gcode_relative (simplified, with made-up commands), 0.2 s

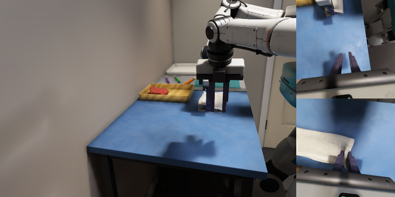R 414 -74 16, 0 -13 -99, 2 99 -13, 18. L 375 203 133, -1 -26 -97, -100 2 1, 24. Base. Camera 379 882 416, 31 -89 -34, -95 -31 -7

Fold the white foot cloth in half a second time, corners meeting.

T1 G91 G1 X0.0 Y0.0 Z0.0 A0.0 B0.0 C0.0 S0.3
